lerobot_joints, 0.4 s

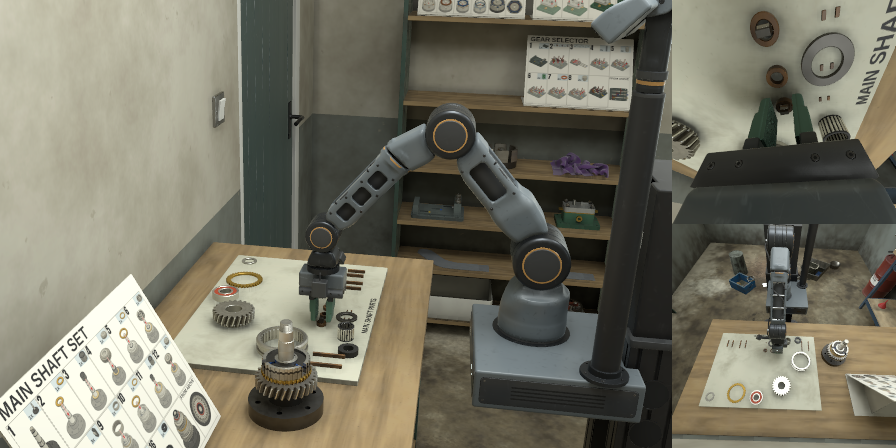R joints 1 32 107 0 41 -90, 504 -5 39, 0 0 -100, -100 2 0, 22. Torso joints 528. Base. Camera 269 1510 793, 13 -93 -34, -99 -15 2
{"j1.pos": 0.8, "j2.pos": 32.1, "j3.pos": 107.2, "j4.pos": 0.4, "j5.pos": 40.6, "j6.pos": -89.9, "grip.pos": 24, "t1.pos": 528.1, "forward.pos": 0.0, "left.pos": 0.0, "turn_left.pos": 0.0}

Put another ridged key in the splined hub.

{"j1.pos": 0.8, "j2.pos": 32.1, "j3.pos": 107.3, "j4.pos": 0.4, "j5.pos": 40.4, "j6.pos": -89.9, "grip.pos": 0, "t1.pos": 528.0, "forward.pos": 0.1, "left.pos": 0.0, "turn_left.pos": 0.0}
